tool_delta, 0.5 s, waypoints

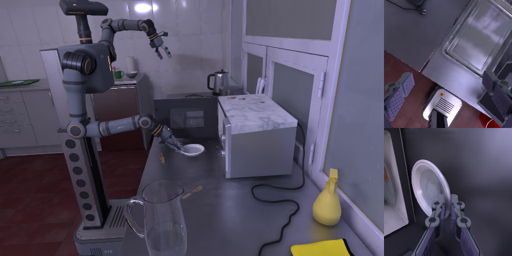R -87 551 1097, 69 72 1, -72 69 -2, 5. L -182 157 1669, 40 90 16, 59 -12 -80, 106. Camera 597, -2 37 93, 100 6 0

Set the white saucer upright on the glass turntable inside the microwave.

R484413519497498501495 L500500500
